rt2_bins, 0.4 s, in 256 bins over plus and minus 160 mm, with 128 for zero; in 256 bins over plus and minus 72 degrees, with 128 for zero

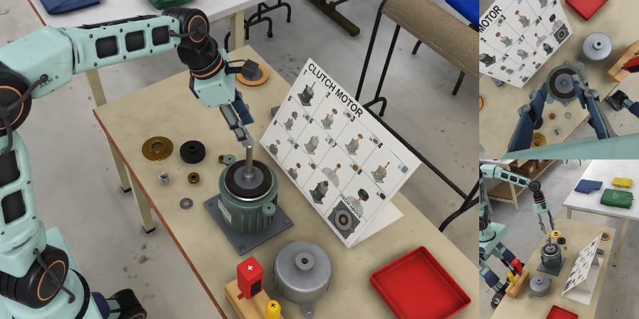R 530 69 349, 33 -21 -92, -55 -84 0, 52. Base. Camera 141 -516 1130, 33 52 -79, 84 -54 0

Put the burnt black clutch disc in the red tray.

0 129 124 54 127 126 124 158 128 128 128
